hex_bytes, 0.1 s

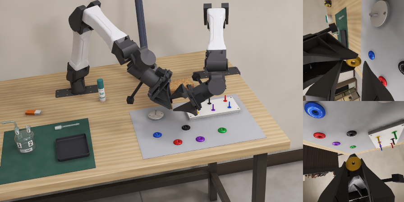R -5 922 1528, 76 63 -12, 13 3 99, 31. L 9 921 1530, -90 42 -10, 44 89 -15, 44. Camera 1023, -4 51 86, 100 7 0

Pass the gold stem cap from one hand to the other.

7FC80780380080080097581D8087B77FD81A7F2697
